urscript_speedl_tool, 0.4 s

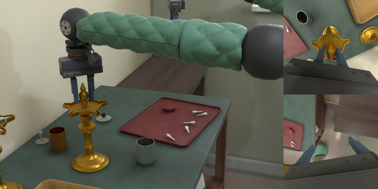R 129 378 1719, 0 100 0, -3 0 100, 110. L -179 421 1037, 0 100 0, -93 0 -38, 32. Camera 1457, -1 37 93, 100 4 0

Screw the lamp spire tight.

speedl(in_tool([0.000, 0.000, 0.000, 0.00, 0.00, 0.00]), a=5) # right
rq_move(0) # right
speedl(in_tool([0.000, -0.001, 0.000, 0.01, -0.01, -0.63]), a=5) # left
rq_move(253) # left
